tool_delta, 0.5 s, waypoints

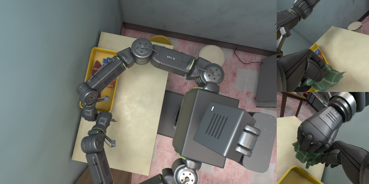R -223 808 -54, 0 100 -2, -22 -2 -98, 0, tips 15 40 105, 17 52 105, 4 43 107, -10 40 102, -23 42 91. L -151 809 -73, 0 100 -3, -22 -3 -98, 0, tips 13 -26 103, 18 -39 104, 2 -37 105, -11 -38 103, -23 -40 92. Base. Camera 995, 0 100 8, 100 0 0

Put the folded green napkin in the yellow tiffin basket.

R431449517497499498500t501530484i500484494m500489494r500501500l500500500 L431448515499499499500t503474489i498515492m502507496r500500500l500500500 B500500500
